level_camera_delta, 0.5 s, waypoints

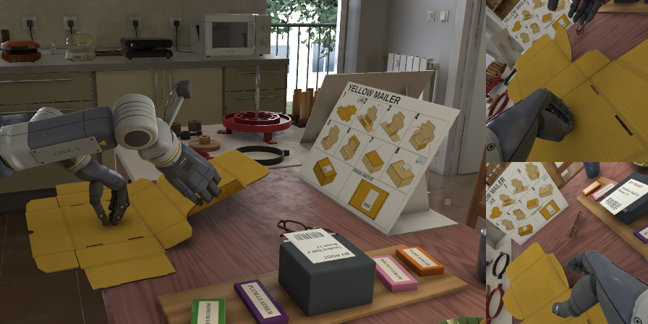R -96 323 965, -15 45 88, 84 53 -12, 73, tips 15 3 124, 21 91 126, 4 91 125, -13 92 122, -27 91 108. L -284 452 1029, -1 100 -2, -90 -2 -43, 2, tips 15 -38 124, 21 -55 125, 4 -55 125, -12 -56 121, -28 -58 109. Base. Camera 1219, 0 30 96, 100 -1 0

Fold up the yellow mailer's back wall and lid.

R554531505510530526516t500492500i500508500m500508500r500507500l499507497 L495511500501500502505t500500500i501494502m500497502r500499500l500499500 B500500500
